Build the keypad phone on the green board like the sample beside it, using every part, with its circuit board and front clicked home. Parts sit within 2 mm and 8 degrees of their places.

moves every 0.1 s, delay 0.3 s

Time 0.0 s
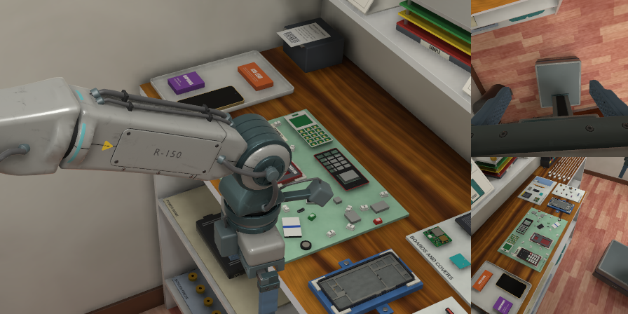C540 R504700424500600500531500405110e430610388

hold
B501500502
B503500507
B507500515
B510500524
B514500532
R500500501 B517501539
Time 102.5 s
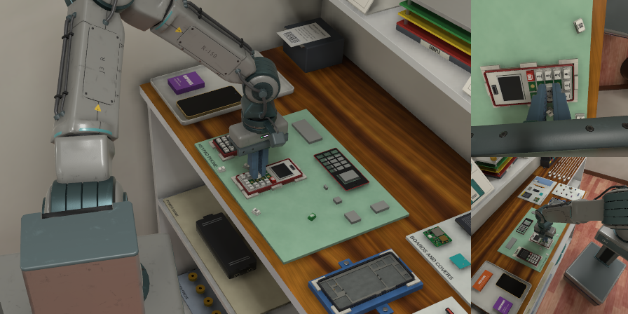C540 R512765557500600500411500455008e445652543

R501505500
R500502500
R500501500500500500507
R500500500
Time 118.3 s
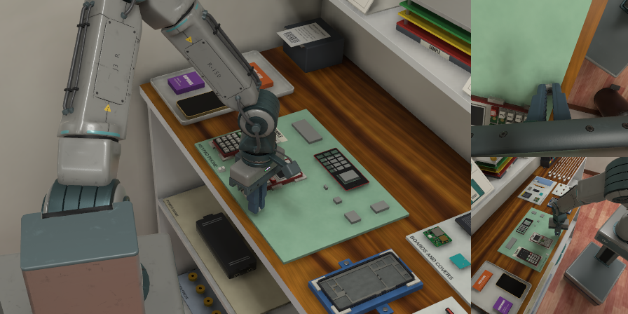C540 R511767534500600500433500426008e455640533

R505498517500446500500e511496494
R505499517500445500500
R505499518500445500500
R505498518500445500500
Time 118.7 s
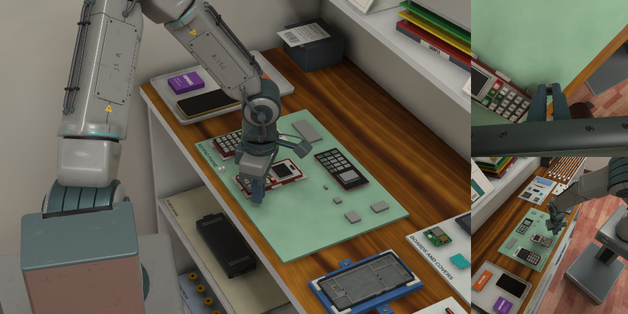C540 R512765539500600500477500403008e458638530

R505499517500444500500
R505500518500444500500
R505500518500445500500
R505499518500445500500e514501496
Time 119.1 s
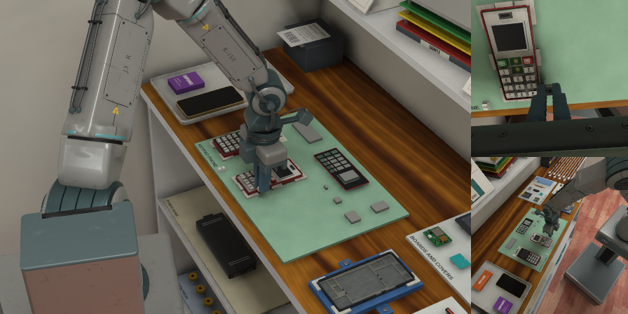C540 R514764546500600500553500415008e463636527

R505500518500444500500e515503497
R505501517500446500500e516503497
R504502513500457501500e514503497
R503502509500470501500
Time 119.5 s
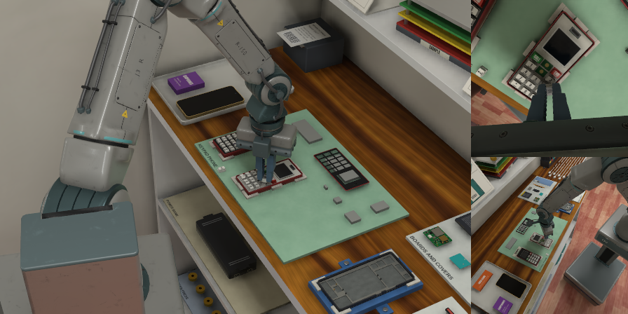C540 R516764554500600500598500479008e470636525

R501503505501484500500
R500503502
hold
hold
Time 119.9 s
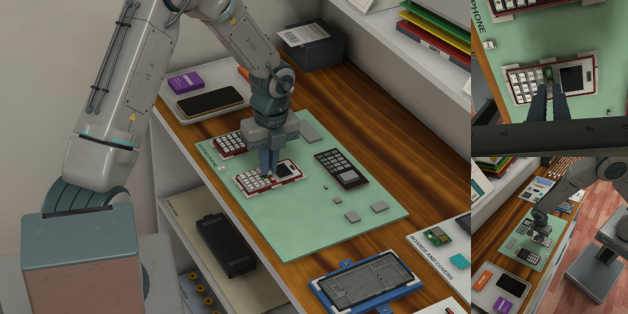C540 R518765559500600499591501541008e475638524

hold
R500504500
R500507500
R500507501
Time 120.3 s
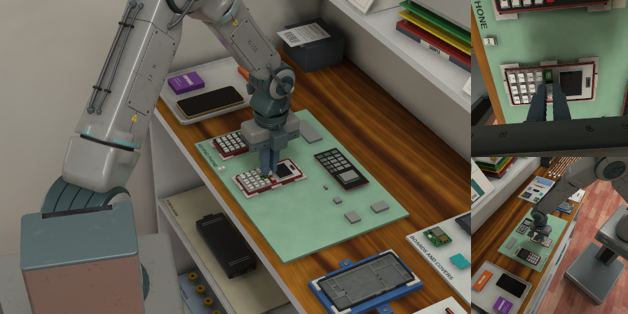C540 R518765560500600500589500545008e476638524

R499504501
R499502500
R500501499499500500507
hold
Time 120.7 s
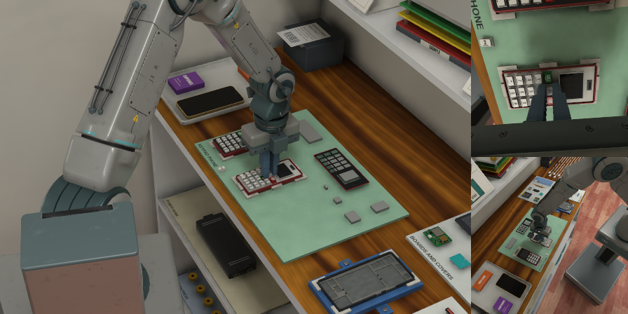C540 R518768560500600500589500545008e477639525

R500500500500500500500
hold
hold
R500495500
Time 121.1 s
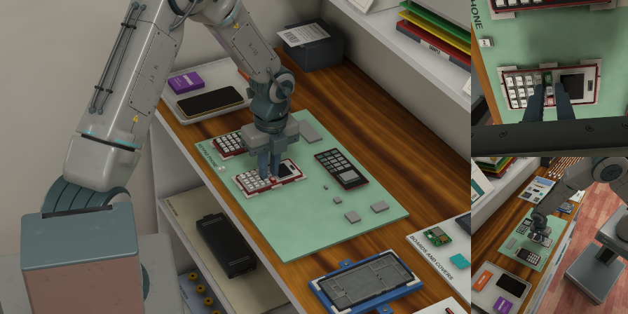C540 R518768560500600500589500545015e477640525

R498491501500500500505
R488490503500501500500
R475492507500502500500
R458496513500503500500
